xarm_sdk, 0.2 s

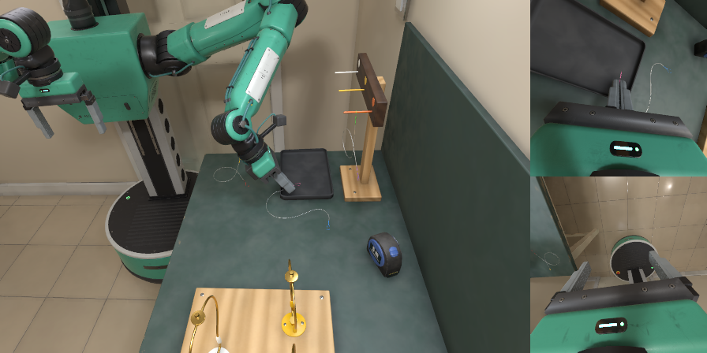R 491 100 207, 0 0 -100, 0 -100 0, 110. L 539 568 22, 10 57 -82, 97 11 20, 1. Camera 1128 528 575, -75 -2 -66, 4 100 -8
right.set_servo_cartesian([491.4, 99.7, 207.2, 179.9, 0.1, 0.0])
right.set_gripper_position(850)
left.set_servo_cartesian([538.8, 568.1, 22.3, 166.2, -32.8, 104.0])
left.set_gripper_position(7)

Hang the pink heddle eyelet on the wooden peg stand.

right.set_servo_cartesian([491.2, 99.7, 207.3, 179.9, 0.0, 0.0])
left.set_servo_cartesian([538.8, 568.2, 26.9, 166.0, -33.1, 103.9])
left.set_gripper_position(40)
